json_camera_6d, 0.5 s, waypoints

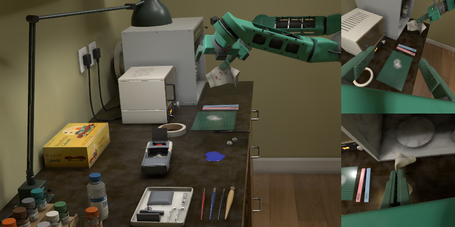R 207 -184 2230, -67 71 21, 0 -29 96, 2. L 148 -190 1810, -11 25 96, 99 2 11, 104. Base. Camera 606, -7 -95 -29
{"right": {"position": [0.207, -0.184, 2.230], "rotation": [-0.744, -0.640, -0.193, 0.000, -0.289, 0.957], "gripper": 0.002}, "left": {"position": [0.148, -0.190, 1.810], "rotation": [-0.005, -0.968, 0.252, 0.994, 0.023, 0.111], "gripper": 0.104}, "base": [0.000, 0.000, 0.000]}

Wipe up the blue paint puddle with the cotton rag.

{"right": {"position": [0.207, -0.183, 2.230], "rotation": [-0.743, -0.640, -0.193, 0.000, -0.289, 0.957], "gripper": 0.005}, "left": {"position": [0.148, -0.190, 1.809], "rotation": [-0.005, -0.968, 0.252, 0.994, 0.024, 0.111], "gripper": 0.104}, "base": [0.000, 0.121, 0.001]}
